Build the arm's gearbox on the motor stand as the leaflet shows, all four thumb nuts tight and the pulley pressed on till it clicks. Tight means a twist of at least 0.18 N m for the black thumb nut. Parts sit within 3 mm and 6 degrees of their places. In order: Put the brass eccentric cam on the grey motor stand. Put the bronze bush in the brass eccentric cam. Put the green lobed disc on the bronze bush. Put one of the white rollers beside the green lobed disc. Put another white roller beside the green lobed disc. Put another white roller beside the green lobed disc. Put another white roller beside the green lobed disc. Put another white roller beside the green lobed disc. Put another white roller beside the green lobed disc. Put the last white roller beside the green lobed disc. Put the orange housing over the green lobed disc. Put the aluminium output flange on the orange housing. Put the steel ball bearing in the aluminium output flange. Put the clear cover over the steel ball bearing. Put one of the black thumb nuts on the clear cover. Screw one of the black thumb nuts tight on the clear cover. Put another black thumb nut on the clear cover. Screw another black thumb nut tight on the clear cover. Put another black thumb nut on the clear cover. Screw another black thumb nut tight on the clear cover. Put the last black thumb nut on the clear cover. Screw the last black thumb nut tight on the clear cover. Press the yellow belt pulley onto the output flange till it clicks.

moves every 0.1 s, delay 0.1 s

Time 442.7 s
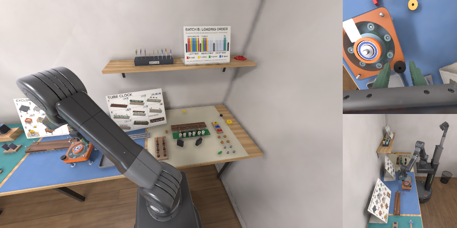C541 R370657355499600500496500600039e428539311 E491541

R501499500
hold
R501499500501500500500
R501499499
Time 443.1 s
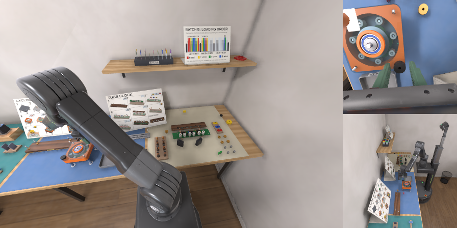C541 R370657355499600500486500599039e428539311 E491541

R501499499500500500500
hold
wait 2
R501499499500500500493
hold
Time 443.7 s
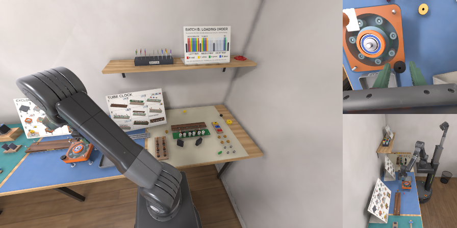C541 R370657355500600500486500599039e428539311 E491541

hold
R501499499500500500493
hold
R501500499500500500493
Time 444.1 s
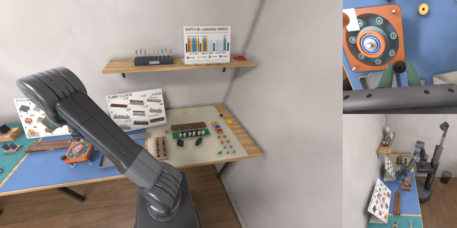C541 R370657355500600500486500599026e428539311 E491541

hold
hold
hold
R501499500
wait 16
R501499500500509501500
R501499499500525501500
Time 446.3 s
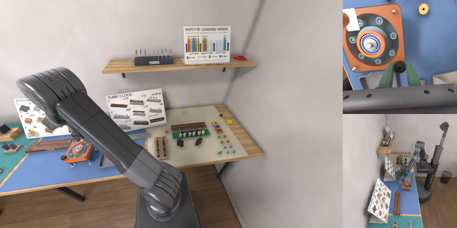C541 R370657355500600500488500599025e428539311 E491541

R501499499500536500500
R501499499500539500500
R501499499500539500500
R501499500500539500500
